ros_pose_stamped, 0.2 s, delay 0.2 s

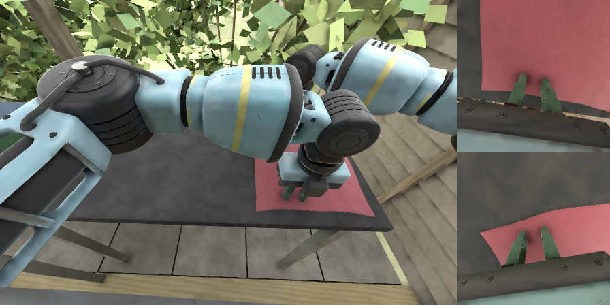R 608 -141 863, 1 -1 -100, -1 -100 1, 26. L 408 -139 863, 0 0 -100, -2 -100 0, 26. Base. Head 3 49. Camera 218 4 1220, 66 3 -75, 5 -100 0
right_pose: {position: {x: 0.6085, y: -0.1412, z: 0.8634}, orientation: {x: 1.000, y: -0.004, z: 0.006, w: 0.003}}
right_gripper: {position: 0.0258}
left_pose: {position: {x: 0.4081, y: -0.1391, z: 0.8633}, orientation: {x: 1.000, y: -0.008, z: -0.001, w: 0.000}}
left_gripper: {position: 0.0262}
base: {forward: 0.0000, left: 0.0000, turn_left: 0.000}
head: {pan: 0.049, tilt: 0.850}

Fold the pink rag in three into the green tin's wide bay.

right_pose: {position: {x: 0.6085, y: -0.1412, z: 0.8595}, orientation: {x: 1.000, y: -0.003, z: 0.004, w: 0.004}}
right_gripper: {position: 0.0260}
left_pose: {position: {x: 0.4081, y: -0.1391, z: 0.8588}, orientation: {x: 1.000, y: -0.008, z: -0.002, w: -0.001}}
base: {forward: -0.0001, left: 0.0000, turn_left: 0.000}
head: {pan: 0.048, tilt: 0.849}
